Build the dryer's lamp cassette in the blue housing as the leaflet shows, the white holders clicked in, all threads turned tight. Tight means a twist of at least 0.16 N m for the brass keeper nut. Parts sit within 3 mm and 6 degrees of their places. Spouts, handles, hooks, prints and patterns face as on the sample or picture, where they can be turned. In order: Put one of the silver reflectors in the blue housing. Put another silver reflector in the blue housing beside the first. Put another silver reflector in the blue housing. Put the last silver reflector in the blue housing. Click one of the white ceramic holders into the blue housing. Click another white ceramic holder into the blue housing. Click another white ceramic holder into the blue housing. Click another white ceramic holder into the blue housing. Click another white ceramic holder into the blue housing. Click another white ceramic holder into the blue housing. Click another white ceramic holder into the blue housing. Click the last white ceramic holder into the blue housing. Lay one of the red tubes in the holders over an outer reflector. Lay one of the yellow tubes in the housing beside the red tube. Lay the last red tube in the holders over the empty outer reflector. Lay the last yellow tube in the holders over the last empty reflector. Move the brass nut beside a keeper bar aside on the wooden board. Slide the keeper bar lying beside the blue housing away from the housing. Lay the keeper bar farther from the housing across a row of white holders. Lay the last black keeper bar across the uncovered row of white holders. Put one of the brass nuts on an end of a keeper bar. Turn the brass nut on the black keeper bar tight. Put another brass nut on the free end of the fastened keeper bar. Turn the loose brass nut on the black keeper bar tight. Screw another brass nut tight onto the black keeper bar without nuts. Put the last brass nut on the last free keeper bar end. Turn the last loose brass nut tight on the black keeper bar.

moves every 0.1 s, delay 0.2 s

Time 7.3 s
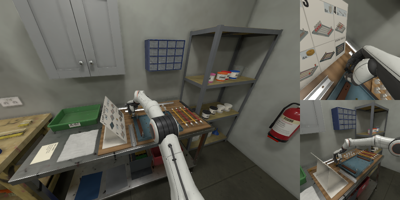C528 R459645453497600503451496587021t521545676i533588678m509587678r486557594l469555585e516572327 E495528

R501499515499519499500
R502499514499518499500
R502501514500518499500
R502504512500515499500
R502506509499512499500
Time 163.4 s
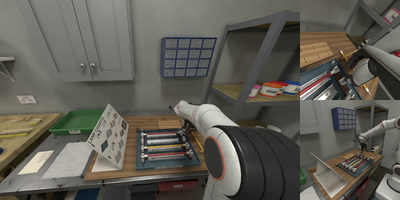C528 R576642392498600500587501550030t521541677i534592678m509592678r486557593l470555584e540539276 E495528

R529512495499519499500
R528516495499519499500
R522521497499515499500
R514523498499510499500
R507516498
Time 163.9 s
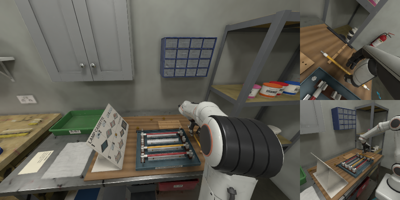C528 R592647390499600501599501517030t521541677i534592678m509592678r486557593l470555584e543541286 E495528

R502505499500501500500
R500499499
hold
R500500499t500503500i500498500m500497500
R500505498t500505500i500496500m500495500
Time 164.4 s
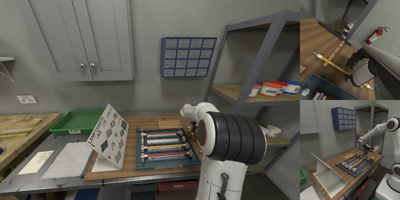C528 R596654390499600500600501508030t521541677i534592678m509592678r486557593l470555584e545543291 E495528

R500510498i500496500m500495500
R500512498t500505500i500495500m500495500
R500511499t500504500i500495500m500495500
R500506499t500504500i500495500m500495500
Rt500504500i500495500m500494500
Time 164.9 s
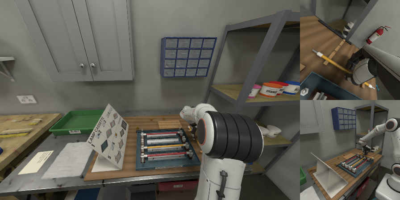C528 R596658389499600500600501508018t521546677i534587678m509586678r486557593l470555584e545544293 E495528

R500499499t500504500i500495500m500494500
Rt500504500i500495500m500498500
Rt500499500i500495500m500500499
R499499499500501500500t500504498i499498499m499496498
Rt501509497i499497498m499493497r500501496l501501497
